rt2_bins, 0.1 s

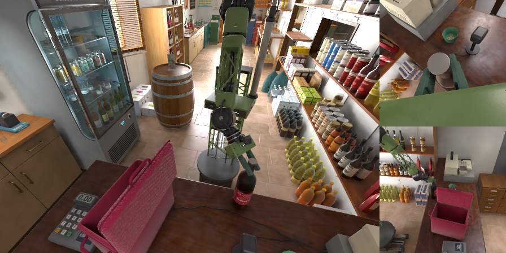R 832 400 252, 34 72 -60, 91 -42 0, 30. Base. Camera 1315 396 796, -69 -40 -61, -50 87 -1

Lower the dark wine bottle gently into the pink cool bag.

0 128 127 138 128 128 128 255 128 128 128
